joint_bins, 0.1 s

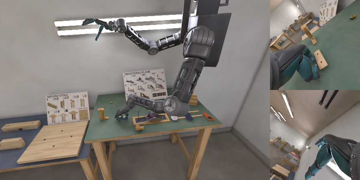R joints 67 -2 -43 78 1 -45 37, 720 127 648, 75 34 -57, 52 24 82, 96, tips 15 -12 123, 21 106 124, 4 106 125, -13 107 122. L joints 10 30 -42 87 -7 -60 72, 501 246 2, 1 1 -100, -92 -40 -1, 10, tips 17 -30 107, 18 -65 108, 6 -44 74, -10 -40 66. Torso joints 597. Base. Camera 138 926 680, 29 -83 -47, -95 -30 -5

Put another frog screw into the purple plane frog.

128 128 128 128 128 128 128 255 128 128 128 128 128 128 128 128 128 128 128 128 128 128 128 127 128 129 128 25 128 128 128 128 128 128 128 128 128 128 128 128 128 128 128 128
